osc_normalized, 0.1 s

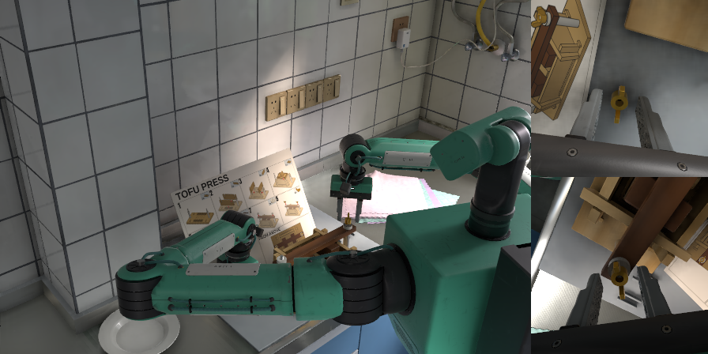R 561 39 156, 0 -1 -100, 41 91 -1, 38. L 482 379 27, 1 0 -100, -87 -49 -1, 37. Base. Camera -687 646 1048, 84 -24 -49, -27 -96 1

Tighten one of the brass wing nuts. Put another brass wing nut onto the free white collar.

[0.000, -0.002, -0.002, 0.000, 0.000, 0.000, 0.30, 0.003, -0.002, -0.004, -0.002, 0.003, 0.013, 0.33, 0.000, 0.000, 0.000]
